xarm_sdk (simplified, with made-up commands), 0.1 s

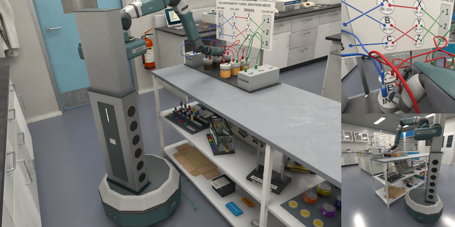R 714 -253 904, 72 21 -66, 42 -89 16, 1, tips 21 36 105, 19 59 108, 7 45 63. Base. Camera -1047 -1131 1437, 71 55 -44, 58 -81 -8
arm.set_servo_cartesian([714.4, -252.8, 903.9, 166.3, -46.9, 35.1])
arm.set_gripper_position(5)
arm.move_thumb(21.2, 36.3, 105.0)
arm.move_index(19.5, 58.6, 107.8)
arm.move_middle(6.7, 45.1, 63.0)
base.move(0.0, 0.0, 0.0)

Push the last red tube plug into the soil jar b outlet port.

arm.set_servo_cartesian([712.0, -252.3, 884.7, 167.7, -46.3, 34.2])
arm.set_gripper_position(4)
arm.move_thumb(19.7, 50.8, 97.7)
arm.move_index(21.5, 40.8, 98.4)
arm.move_middle(6.8, 44.8, 63.4)
